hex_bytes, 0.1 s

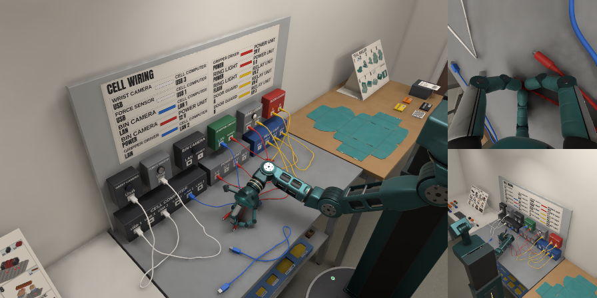R 57 970 784, -37 83 -42, 54 56 63, 9, tips 0 -11 136, 12 7 137, -12 7 137. Base. Camera 976, 1 61 79, 100 -1 0

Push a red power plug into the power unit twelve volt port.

800800800800800800FFF8008008007F47FA7F9800800800800800800
